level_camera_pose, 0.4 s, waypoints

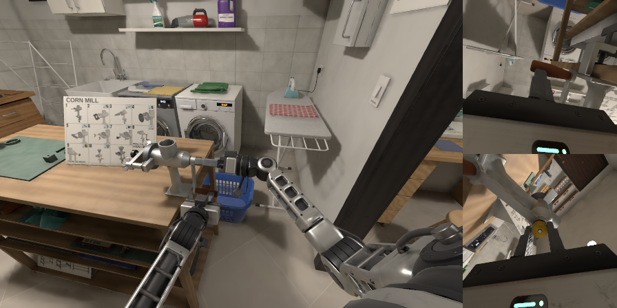R -99 342 462, -98 0 19, -15 -57 -81, 27. L -73 472 433, 18 34 92, -98 -1 19, 0. Base. Head -30 34. Camera 1351, 0 56 83, 100 0 0
R475585365402500519485443419027 L482618358518534592402499519000 B500500500 E500500

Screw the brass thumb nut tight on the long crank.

R475585365402500519500400498000 L481618358518534592402500519000 E502499
